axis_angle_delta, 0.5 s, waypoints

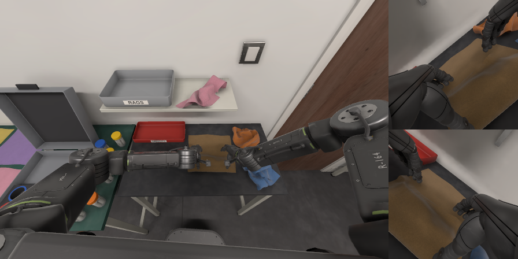R 476 -129 61, -3 18 -98, 99 17 0, 81, tips 12 -8 104, 18 87 104, 3 88 105, -11 86 103, -23 86 87. L 467 -2 61, -2 -18 -98, -100 7 1, 81, tips 13 8 104, 18 -88 105, 3 -88 105, -11 -88 102, -23 -87 86. Base. Camera 130 4 708, 63 4 -78, 6 -100 0

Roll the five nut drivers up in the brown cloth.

right position: -0.2 0.0 0.0; rotation: -0.85 -0.50 -0.18 0.4; thumb: 0.0 -0.3 -0.1; index: 0.0 0.2 -0.1; middle: 0.0 0.3 0.0; ring: 0.0 0.3 0.0; little: 0.0 0.1 0.0
left position: -0.1 0.0 0.0; rotation: 0.53 -0.79 0.31 0.5; thumb: 0.0 0.1 0.0; index: 0.0 -0.2 0.0; middle: 0.0 -0.2 0.0; ring: 0.0 -0.2 0.0; little: 0.0 -0.1 0.0
base: -0.1 0.0 0.0
